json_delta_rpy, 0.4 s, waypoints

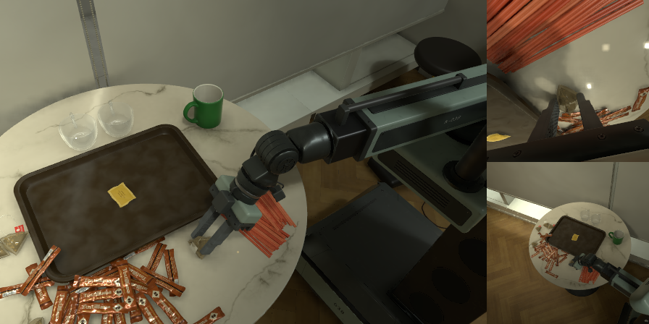R 194 707 21, 7 59 -80, -99 12 0, 32. Camera -171 959 794, 48 -45 -75, -61 -79 8

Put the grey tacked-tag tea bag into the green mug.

{"arm": {"position": {"x": 0.4, "y": -0.2, "z": -0.4}, "rotation": {"roll": 0.1, "pitch": 0.1, "yaw": 0.0}, "grip": 0.12}}
